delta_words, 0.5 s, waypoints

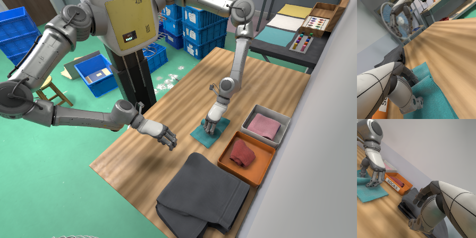R -92 676 415, 35 92 -17, 83 -39 -40, 40, tips 14 23 134, 25 79 135, 7 79 135, -11 79 132. L 116 781 570, -1 100 -2, 59 3 81, 34, tips 15 -30 132, 24 -77 135, 7 -82 135, -11 -81 131. Base. Camera 1601, -5 78 63, 100 7 0

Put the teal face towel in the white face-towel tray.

R right 0 close 1t500500500 L right 4 down 2 away 5 tipaway 0 open 2t499505501i500501500m500504500r500503500 B500500500
